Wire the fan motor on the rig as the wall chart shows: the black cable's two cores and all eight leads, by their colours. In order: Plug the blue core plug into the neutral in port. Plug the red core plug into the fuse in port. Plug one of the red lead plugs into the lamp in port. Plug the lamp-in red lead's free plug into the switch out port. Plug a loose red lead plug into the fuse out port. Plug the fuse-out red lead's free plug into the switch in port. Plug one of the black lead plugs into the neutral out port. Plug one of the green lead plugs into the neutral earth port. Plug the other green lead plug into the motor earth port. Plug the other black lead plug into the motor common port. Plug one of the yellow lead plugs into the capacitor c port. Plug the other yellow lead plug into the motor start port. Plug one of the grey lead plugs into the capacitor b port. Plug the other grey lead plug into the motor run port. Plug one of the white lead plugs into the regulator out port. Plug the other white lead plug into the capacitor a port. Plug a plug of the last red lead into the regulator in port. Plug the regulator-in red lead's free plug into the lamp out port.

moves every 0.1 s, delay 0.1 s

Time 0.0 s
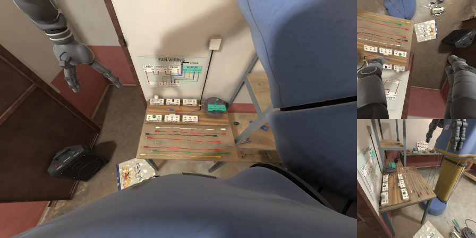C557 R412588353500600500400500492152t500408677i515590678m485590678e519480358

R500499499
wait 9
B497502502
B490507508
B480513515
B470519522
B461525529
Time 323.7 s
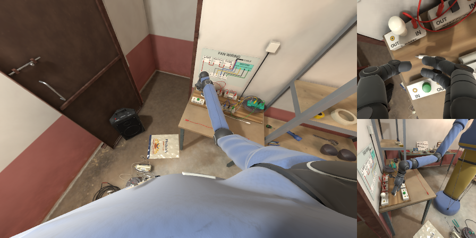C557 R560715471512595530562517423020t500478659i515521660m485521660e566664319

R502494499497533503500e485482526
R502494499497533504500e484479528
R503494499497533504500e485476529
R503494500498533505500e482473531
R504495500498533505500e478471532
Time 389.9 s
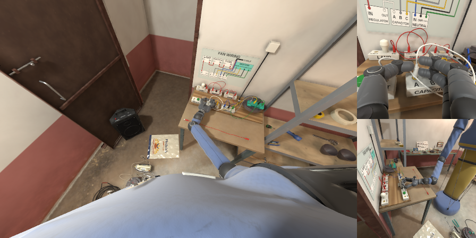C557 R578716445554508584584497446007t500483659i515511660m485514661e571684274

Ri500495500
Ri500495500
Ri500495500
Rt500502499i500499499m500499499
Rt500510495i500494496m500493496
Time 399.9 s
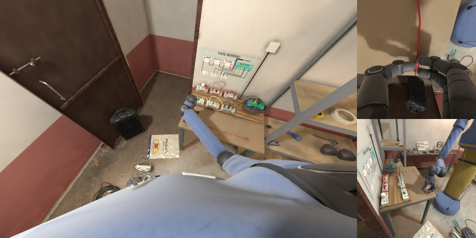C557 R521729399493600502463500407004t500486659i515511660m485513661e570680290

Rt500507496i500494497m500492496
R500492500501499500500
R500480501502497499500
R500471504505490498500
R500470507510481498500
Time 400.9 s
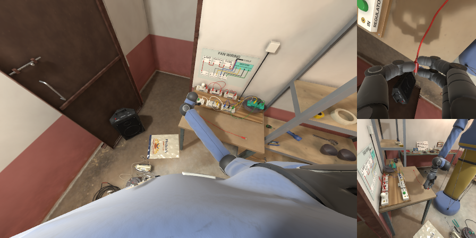C557 R522710408496595530518531407003t500486659i515511660m485513661e569683282

R500487524520478490500e437515456
R501489526521480488500e432511453
R503493527522483485500e441507455
R505495530524486482500e468503465
R506499531524489480500e501504477
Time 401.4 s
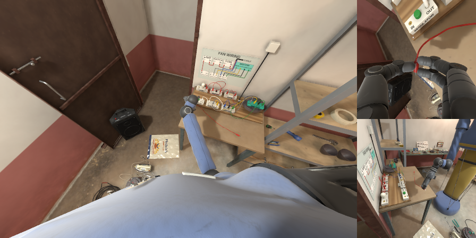C557 R525705424501579561557549435003t500486659i515511660m485513661e544687264

R507502531524493478500
R507506530522497475500
R507507528520502473500
R507508525517506472500
R507509523514510471500
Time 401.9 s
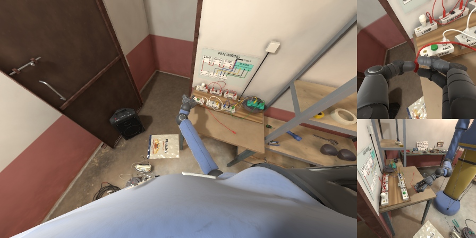C557 R529707440528547583580537452003t500486659i515511660m485513661e551687268

R508509520511513471500
R508508518508516473500
R508506514505516476500
R506504512503516479500
R509505512501514483500
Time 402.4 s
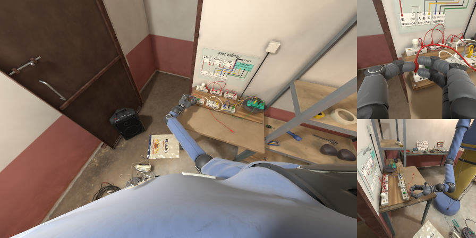C557 R536711449563516576576507435003t500486659i515511660m485513661e534678291

R513506517500511488500
R516506517499507493500
R513503513
R509502506
R503499502
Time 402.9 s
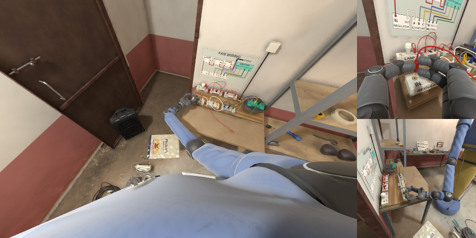C557 R543714456572509568569498427003t500486659i515511660m485513661e526670306

R499498499500500500500
R498498499
hold
hold
hold
hold
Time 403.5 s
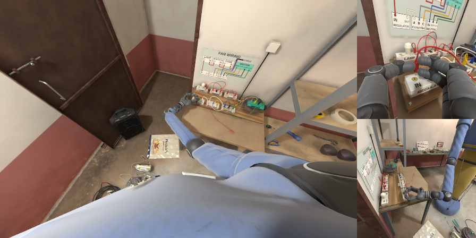C557 R542714456572509568569498427003t500486659i515511660m485513661e526669306

R497502498
R496505498
R497506499
R501505501
R502504501
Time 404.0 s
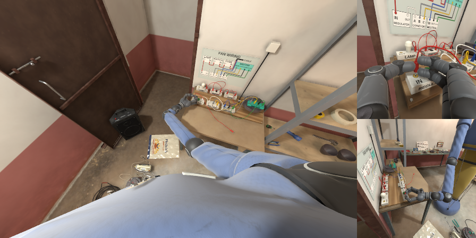C557 R542717457572509568569498427003t500486659i515511660m485513661e524668308

R501502500
R499500499
hold
hold
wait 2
R500501499
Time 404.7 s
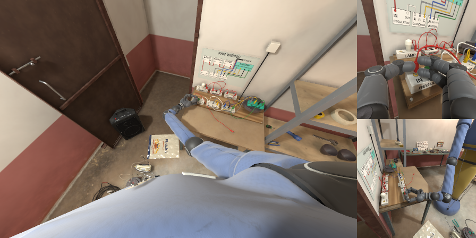C557 R542718457572509568569498427003t500486659i515511660m485513661e523668308

R500504499
hold
R500501499
R500500499
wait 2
Rt500504498i500497498m500496498
Rt500499500i500499500m500499500
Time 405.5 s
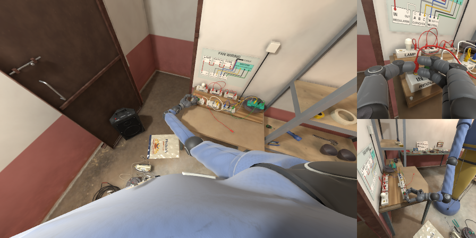C557 R542719457572509568569498427003t500486659i515511660m485513660e523667309

Rt500498500i500502500m500502500
Rt500497500i500503500m500503500
Rt500496500i500505500m500505500
Rt500495500i500507500m500505500
Ri500507500
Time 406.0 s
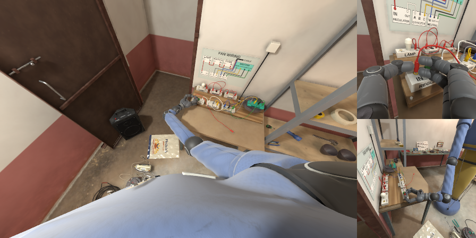C557 R542720457572509568569498427011t500482659i515514660m485516660e523667309

Rt500498500
Ri500501500
hold
R500494500
R503488502
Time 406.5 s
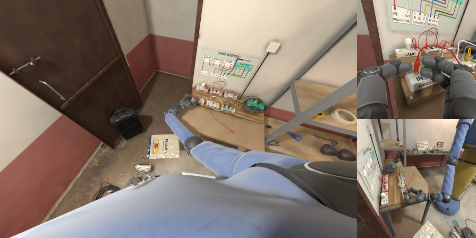C557 R542719457572509568569498427017t500479659i515519660m485519661e523667309

R503486502
hold
hold
R499498499
hold
hold
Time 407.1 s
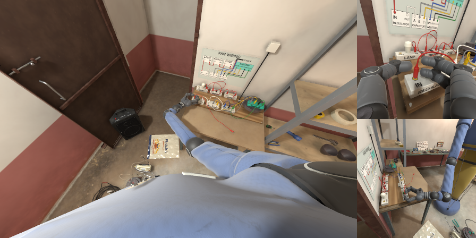C557 R543716458572509568569498427017t500479659i515519660m485519661e525668308

hold
Rt500506500i500495500m500494500
hold
Ri500495500m500494500
Rt500504500i500495500m500498499
Rt500498500i500495500m500500499
Ri500495500
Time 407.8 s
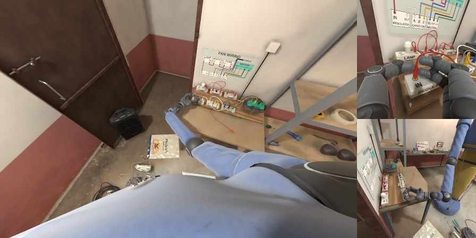C557 R543716458572509568569498427006t500485659i515513660m485515661e525668308

Rt500498499i500495500
Ri500495500
Ri500495500
Ri500494500
Rt500508496i500495496m500494497
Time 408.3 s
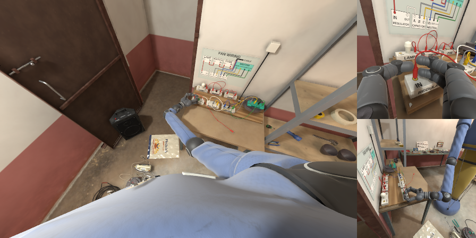C557 R543716458572509568569498427006t500483659i515507661m485515660e525668308

Rt500515492i500490492m500489494
R500499499t500519489i500486490m500485492
R500500500t500515491i500488493m500487493
R500503500t500512493i500491495m500489495
R500506499t500514492i500490494m500487494
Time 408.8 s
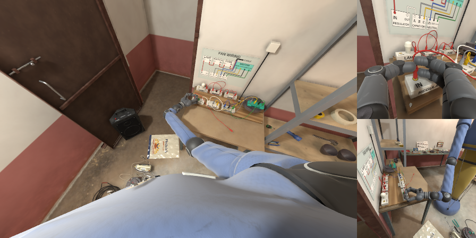C557 R543716458572509568569498427000t500487657i515503659m485513659e524668309

R500510498t500516491i500488493m500485493
R500513498t500516490i500487492m500484492
R500513498t500516490
Rt500516489
R501507499
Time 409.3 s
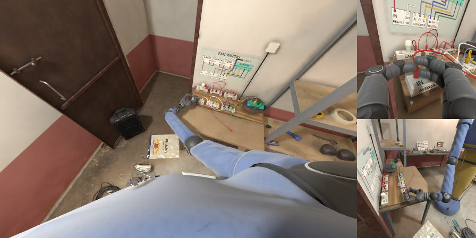C557 R543718459572509568569498427000t500488657i515503659m485513660e523667311

R501502499
R501499499
hold
hold
hold
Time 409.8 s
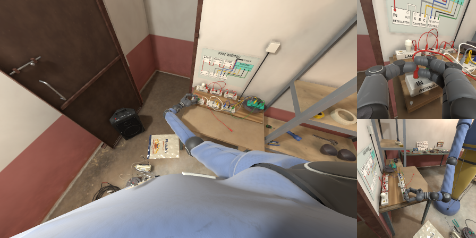C557 R543717458572510568569498428000t500488657i515503659m485513660e524668309

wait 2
Rt500514491i500489493m500485493
Rt500505496i500500497m500494497
Rt500494500i500513500m500504500
Rt500490502i500517501m500507501
Rt500489502i500516501m500508500
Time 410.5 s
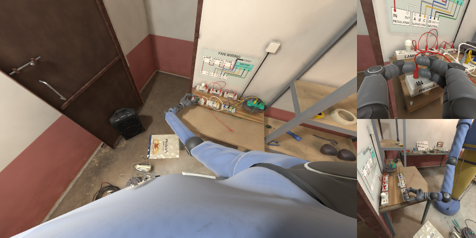C557 R543718458572509568569498428009t500483657i515513659m485517660e523668309

Ri500509501m500506500
Rt500498500i500503500m500502500
hold
R497497496i500499500
R493496493
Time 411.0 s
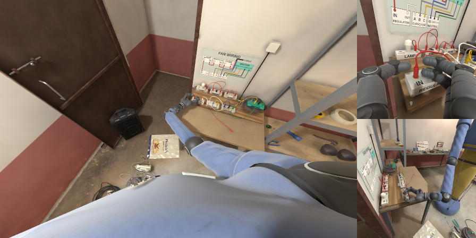C557 R543718458572509568569498427022t500477658i515522660m485522660e523668309

R488494488
R482490482e499504493
R481484478e504508487
R487477476499500500500e509513480
R496476477496498502500
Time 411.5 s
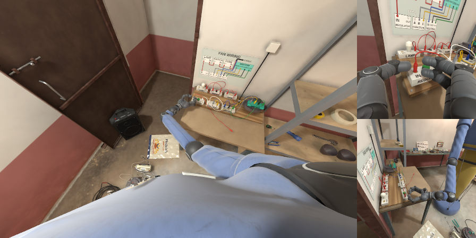C557 R536711449572510568569497428021t500477658i515521660m485521660e526673300

R504480478492495504500
R509483479489492505500
R510484479488491505500
R515485475486490505500e538515467
R523485469483488505500e545514464
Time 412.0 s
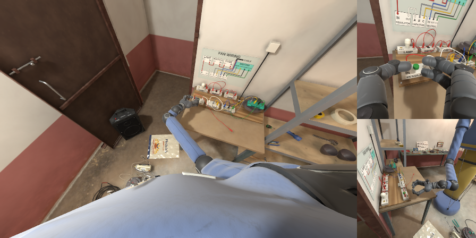C557 R540703438560531573579491439021t500477658i515521660m485521660e542683281

R531485464481487506500e549512463
R539486460480486506500e552509464
R544489458479485505500e554506466
R547493458479484503500e556502470
R549496459480484503500e557498474
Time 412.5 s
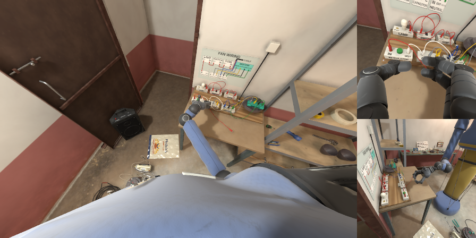C557 R559698417537562570593481468021t500477658i515521660m485521660e569687262

R550499460480485502500e555495473
R550502461480485502500e536497468
R550504462480484501500e500502463
R551507462480484500500e468508470
R550510463480483499500e456507484
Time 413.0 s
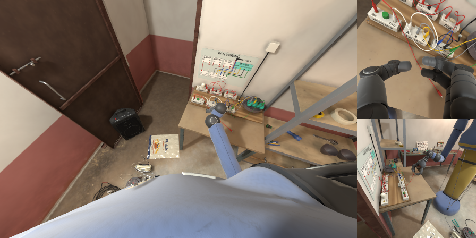C557 R581700398518582554598478500021t500477658i515521660m485521660e582686248

R548515464479482499500e469504498
R548520466478481498500e495500507
R547524469477480497500e517498511
R542529473477479496500e532496512
R535531478477479496500e538494512
